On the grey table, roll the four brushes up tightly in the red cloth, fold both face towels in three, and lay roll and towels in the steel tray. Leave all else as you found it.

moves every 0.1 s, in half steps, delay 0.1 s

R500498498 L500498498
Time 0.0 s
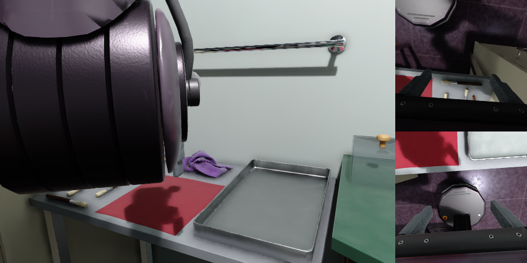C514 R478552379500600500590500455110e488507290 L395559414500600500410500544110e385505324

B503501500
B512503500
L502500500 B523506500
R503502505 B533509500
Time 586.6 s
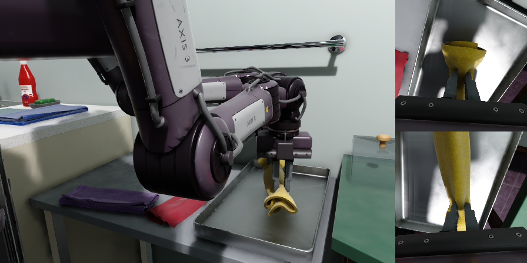C514 R546577404500600500598500481012e496528329 L553577446500600500598500481012e465521424

R500500497500524500500 L535498489500526500500
R500500497500526500506 L535498489500524500506
R501500499500526500500 L535498486500524500500
R501500499500524500500 L535500486500524500500
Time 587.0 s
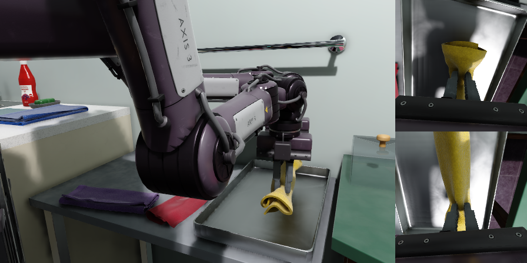C514 R546577404500600500593500463011e497528330 L561577444500600500593500463012e473516426

R501498499500516500500 L524498489501518499500
R499498499
R497498497500502500500
hold
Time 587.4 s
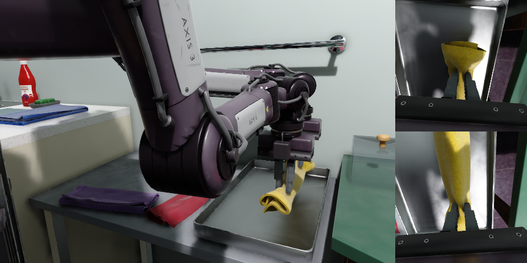C514 R547577404500600501588500452011e497528330 L566577441500600500587500451012e478512427

hold
R499500499
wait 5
L497498500
hold
hold
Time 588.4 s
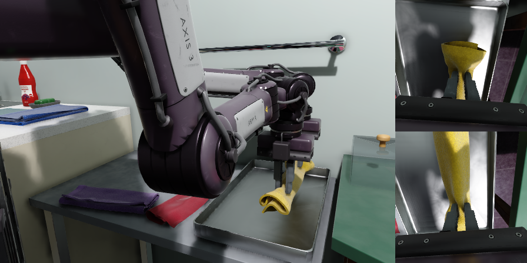C514 R547577404500600501588500452011e497528330 L566577441500600500588500452012e477512427

hold
R499506499e509504508 L500504500e506502500
R499520499e509518508 L500518500e506516500
R499532499e505534507 L497534500e506530503
R499536499e503540503 L497538500e506536503
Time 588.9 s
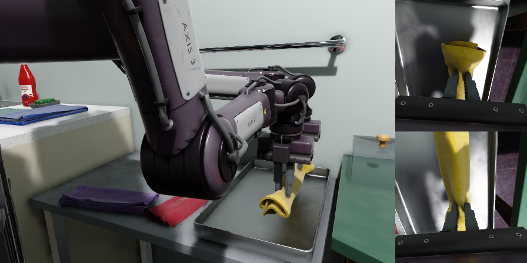C514 R547580404500600501588501452011e498530331 L566579442500600500588500452012e478514426

R499530499e503534503 L499530499e504532501
R499516499e502520504 L499514499e504516501
Re502504504
hold
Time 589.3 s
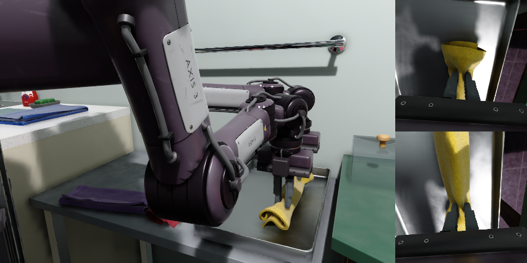C514 R547586404500600501588501452011e498537330 L566586442500600500588500452012e477522426

hold
hold
hold
R499506499 L501506499
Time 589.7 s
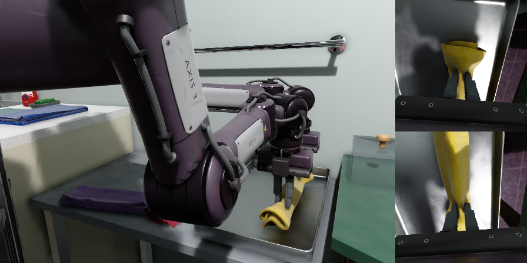C514 R547586404500600501588500452011e498537330 L566586442500600500588500452012e477522426

R500512497500502500500 L503510497500502500500
R501512496 L504512496
R501510496500502500500 L504510496499502499500
R504510496 L504508496
